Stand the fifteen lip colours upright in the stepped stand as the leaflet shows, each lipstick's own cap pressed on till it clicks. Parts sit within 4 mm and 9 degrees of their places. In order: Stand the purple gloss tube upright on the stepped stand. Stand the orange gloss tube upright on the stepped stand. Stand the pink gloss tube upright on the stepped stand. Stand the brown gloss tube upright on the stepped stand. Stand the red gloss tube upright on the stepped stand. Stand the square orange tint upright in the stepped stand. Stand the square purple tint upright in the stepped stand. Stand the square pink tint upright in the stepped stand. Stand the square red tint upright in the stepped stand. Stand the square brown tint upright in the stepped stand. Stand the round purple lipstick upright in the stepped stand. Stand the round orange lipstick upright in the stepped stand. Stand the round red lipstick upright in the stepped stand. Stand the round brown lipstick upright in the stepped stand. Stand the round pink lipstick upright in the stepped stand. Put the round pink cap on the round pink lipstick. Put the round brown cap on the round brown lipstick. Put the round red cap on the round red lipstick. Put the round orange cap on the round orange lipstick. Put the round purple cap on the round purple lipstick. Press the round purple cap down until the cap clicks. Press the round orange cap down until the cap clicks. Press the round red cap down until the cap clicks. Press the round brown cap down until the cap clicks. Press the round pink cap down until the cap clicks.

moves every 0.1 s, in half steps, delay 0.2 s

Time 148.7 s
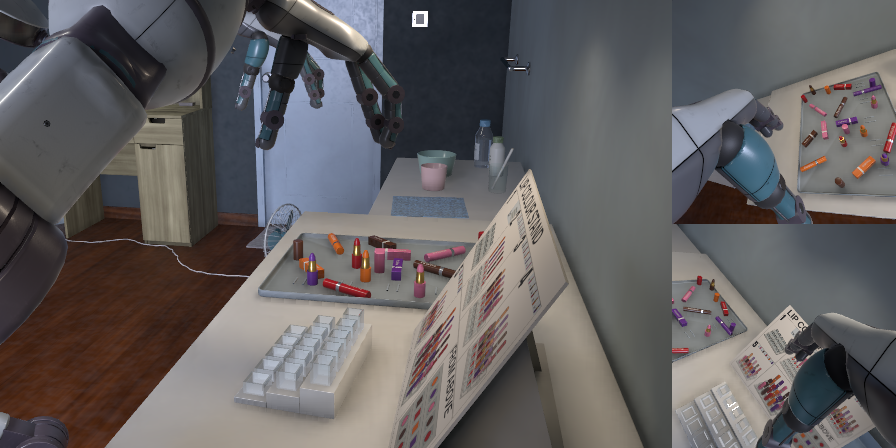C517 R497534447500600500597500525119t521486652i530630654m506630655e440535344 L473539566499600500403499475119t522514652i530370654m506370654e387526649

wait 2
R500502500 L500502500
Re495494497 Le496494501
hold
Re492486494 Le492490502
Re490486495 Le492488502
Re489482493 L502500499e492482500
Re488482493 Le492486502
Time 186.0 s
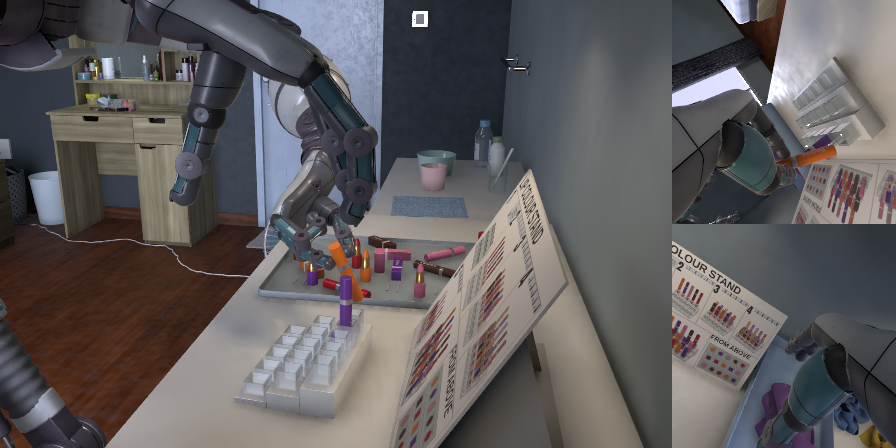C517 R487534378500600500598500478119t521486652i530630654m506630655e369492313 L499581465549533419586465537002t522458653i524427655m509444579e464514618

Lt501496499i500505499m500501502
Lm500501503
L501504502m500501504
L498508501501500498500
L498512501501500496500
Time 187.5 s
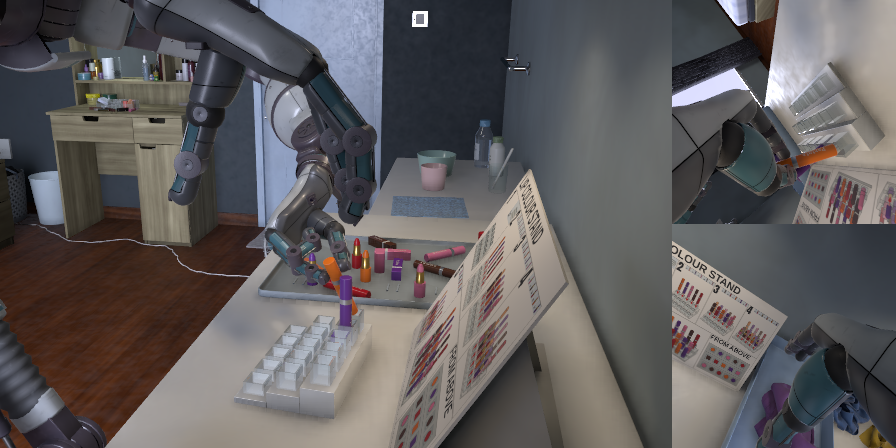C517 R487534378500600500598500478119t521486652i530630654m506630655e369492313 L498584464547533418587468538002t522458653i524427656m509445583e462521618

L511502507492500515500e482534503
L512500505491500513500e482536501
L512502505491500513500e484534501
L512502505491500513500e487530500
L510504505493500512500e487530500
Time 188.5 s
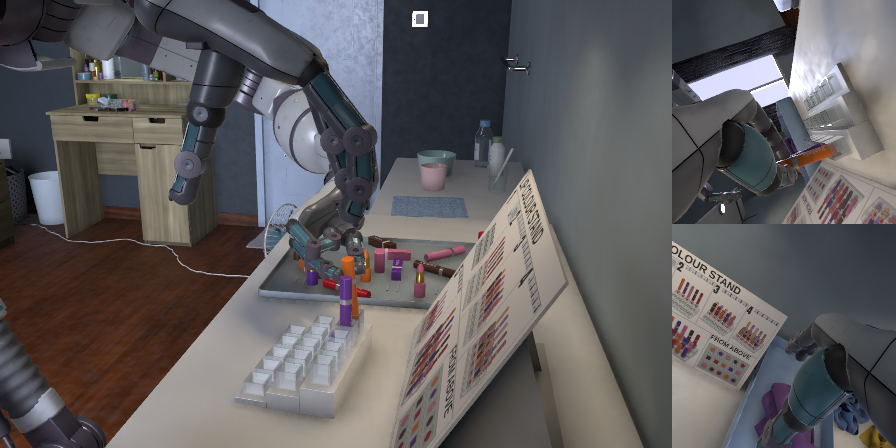C517 R487534378500600500598500478119t521486652i530630654m506630655e369492313 L503586467540532414591495541002t522459654i524427655m509445583e455536618

L507508504496500507500e490524495
L504512501497500505500
L504510501497500503500
L501514502
L501508502
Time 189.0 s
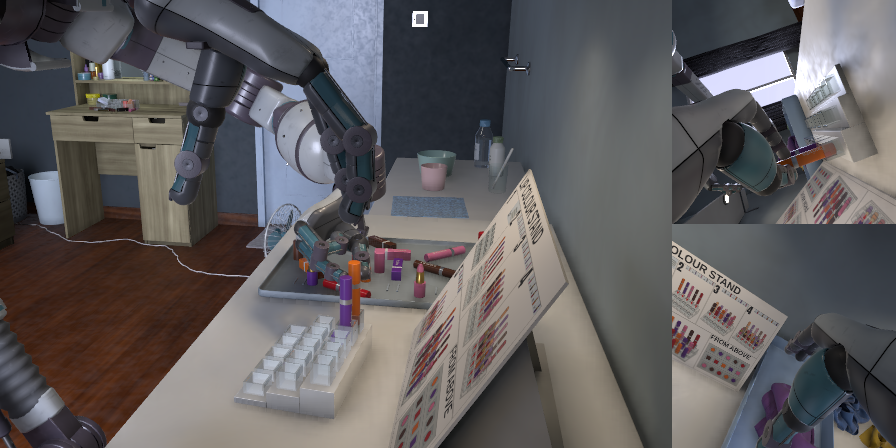C517 R487534378500600500598500478119t521486652i530630654m506630655e369492313 L505588468538531413592502540002t523459654i524427655m509445583e453542617

hold
hold
Lt500495499i500504499
Lt500498500i500502500e496510499
Lt500501500i500499500
L500502500
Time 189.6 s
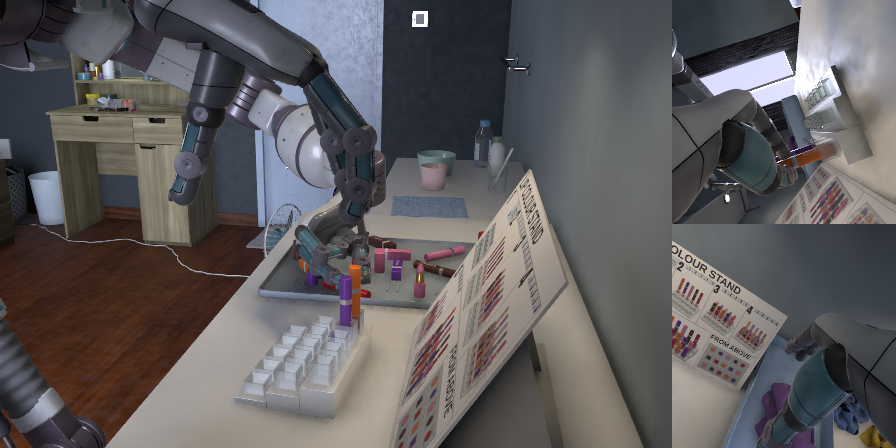C517 R487534378500600500598500478119t521486652i530630654m506630655e369492313 L505589468538531413592502540002t523459654i524427655m509445583e452543617

L502498499500500500500t500501500
Lt500501500i500499500
Lt500503500i500497500
Lt500506500i499494500m500500502
Lt500508500i499491500m500502504
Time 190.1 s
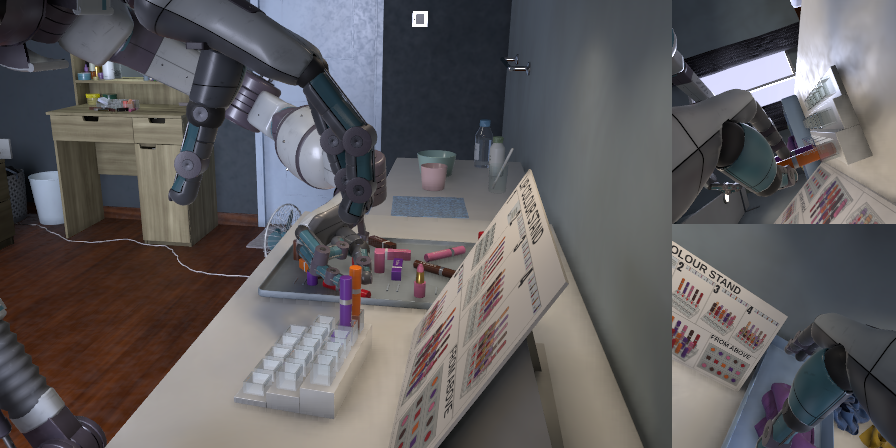C517 R487534378500600500598500478119t521486652i530630654m506630655e369492313 L505589468538531413592502540005t522460654i524426655m509445583e452544617

Lt499505500m500501506
Lm500500506
hold
Lm500500503
Lt500500499m500500502
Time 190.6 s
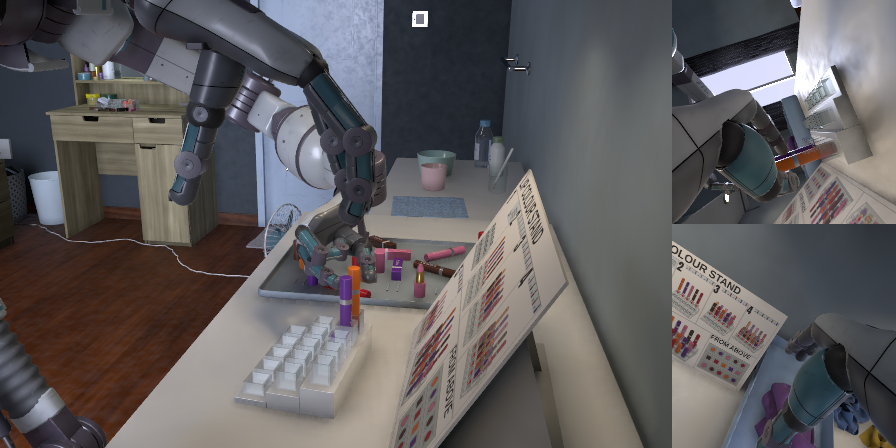C517 R487534378500600500598500478119t521486652i530630654m506630655e369492313 L505589468538531413592502540016t522468654i523416655m509446590e452544617

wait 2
Lm500500501
Le493510498
hold
L500502500e491516497
Le491518497
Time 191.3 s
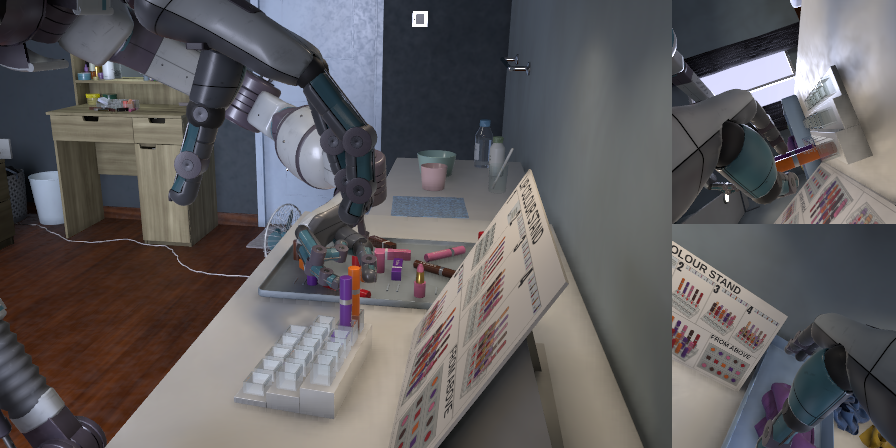C517 R487534378500600500598500478119t521486652i530630654m506630655e369492313 L505589468538531413592502540016t522468653i523416655m509446593e451545616

hold
Le491514498
hold
L500500500e491518497
L502486501e489516499
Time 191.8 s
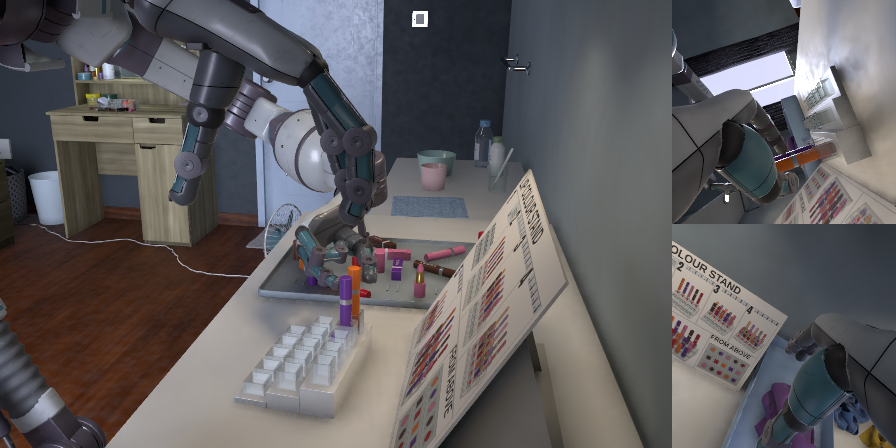C517 R487534378500600500598500478119t521486652i530630654m506630655e369492313 L505589468538531413592502540016t522468653i523416655m509446593e449549616

L501468502e488512502
L505444511502494506500e488498510
L513434521503490511500e492478521
L523450543507480523500e490458536
L535476563510468534500e485446546
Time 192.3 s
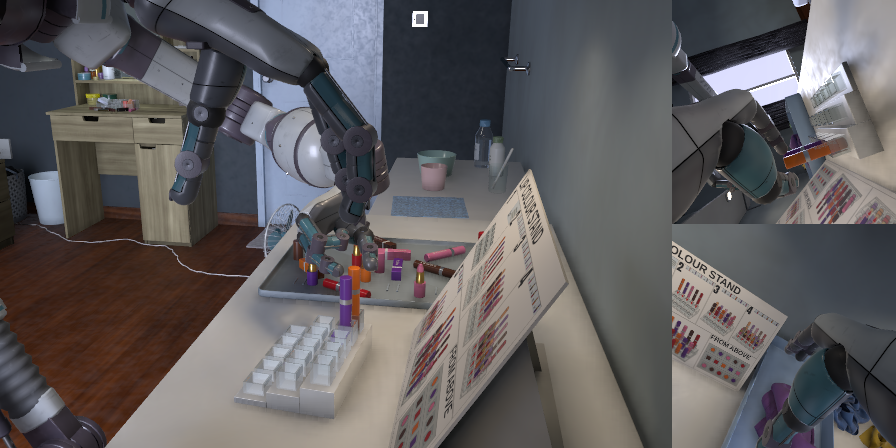C517 R487534378500600500598500478119t521486652i530630654m506630655e369492313 L506581470539533414590504543016t522468653i523416655m509446593e446549618

L542500579513462542500e479444550
L549510586513462542500e480444546
L555516594514462542500
L559516599515462544500
L562518605514462542500
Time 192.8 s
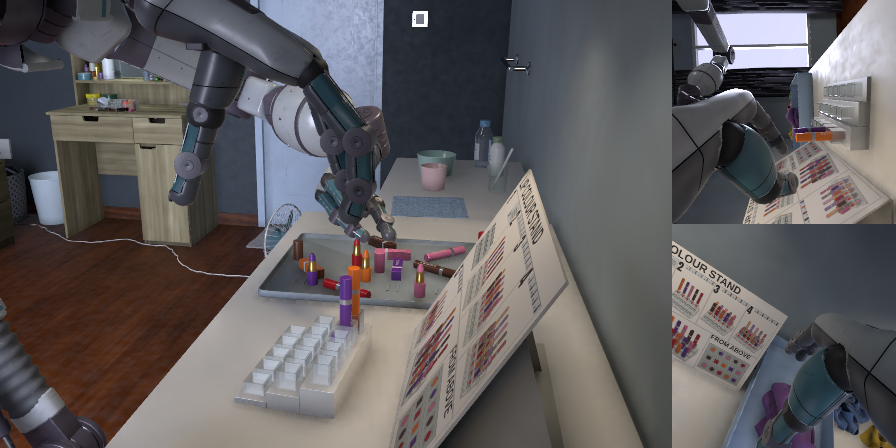C517 R487534378500600500598500478119t521486652i530630654m506630655e369492313 L516579489547556432569525568016t522468653i523416655m509446593e442534629

L563522606514462540500e489450526
L566522608514462540500e494452521
L566520608514464540500e498460513
L566520608514464540500e502468508
L565522606514462540500e511476501
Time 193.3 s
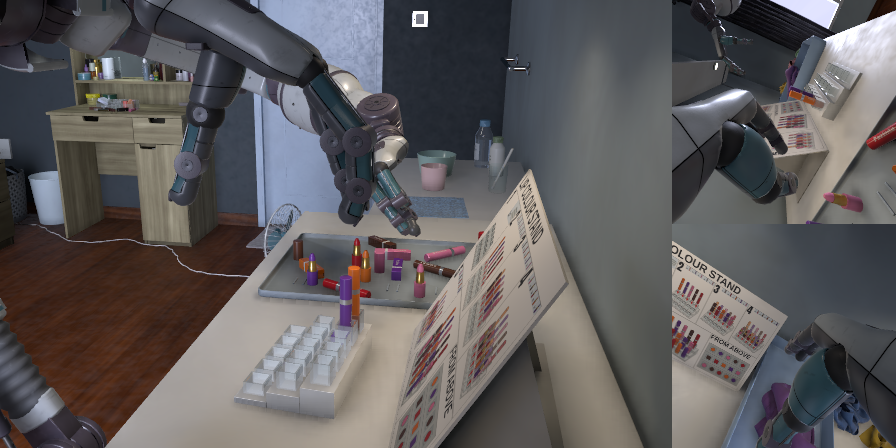C517 R487534378500600500598500478119t521486652i530630654m506630655e369492313 L533585518541580456530534589016t522468653i523416655m509446593e439523635

L566522603514462542500e516478497
L566520601514462542500
L562518594517460543500
L557520587517460543500
L552522576517460543500
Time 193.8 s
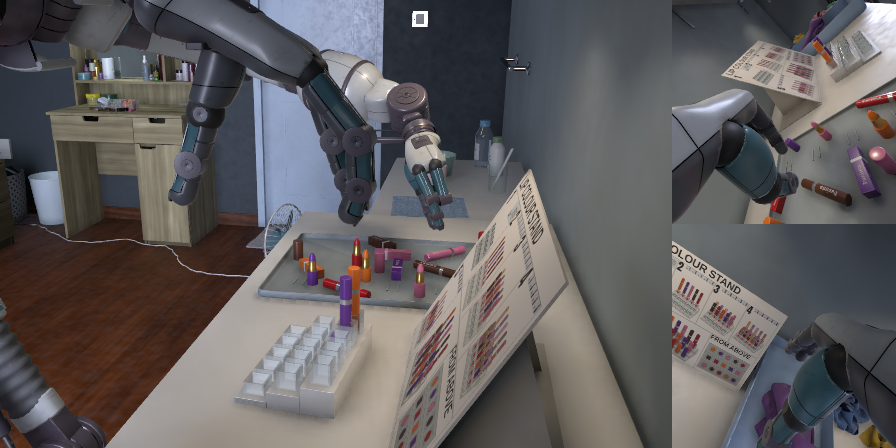C517 R487534378500600500598500478119t521486652i530630654m506630655e369492313 L548591546518595476487526596016t522468653i523416655m509446593e444518634

L548526569516462541500e543494470
L539538553514468533500
L528550538512476526500
L514556519508486514500
L506546507504496505500
